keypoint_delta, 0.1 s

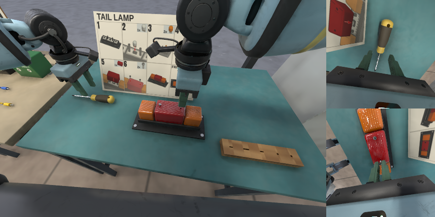R 56 253 226, -1 100 0, 15 0 99, 8. L -300 317 350, 0 100 0, -18 0 -98, 46. Base. Head 4 52. Camera 384, 0 79 62, 100 0 0

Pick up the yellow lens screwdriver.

R500503500502500504501500495 L500500500
